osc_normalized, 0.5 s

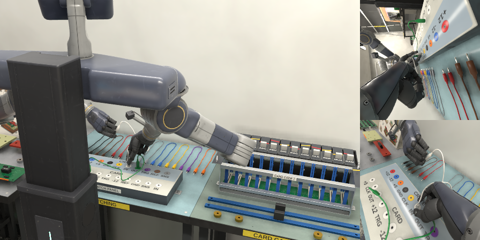R 354 34 66, -39 30 -87, 82 55 -18, 11, tips 15 29 124, 16 64 125, 7 45 70, -10 40 64, -22 40 56. L 471 143 99, 49 -62 -61, 79 62 0, 0, tips 16 -38 106, 19 -52 108, 6 -45 63, -10 -43 56, -22 -42 51. Base. Camera -828 -551 787, 88 28 -39, 31 -95 1

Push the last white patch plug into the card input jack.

[0.221, -0.131, 0.452, 0.071, 0.037, -0.045, 0.73, -0.007, 0.007, -0.001, -0.002, -0.011, -0.002, 0.001, -0.002, 0.021, 0.000, 0.000, 0.000, -0.004, -0.001, 0.016, 0.000, 0.000, 0.000, 0.000, 0.000, 0.000, 1.00, 0.000, 0.000, 0.000, 0.000, 0.000, 0.000, 0.000, 0.000, 0.000, 0.000, 0.000, 0.000, 0.000, 0.000, 0.000, 0.000, 0.000, 0.000]
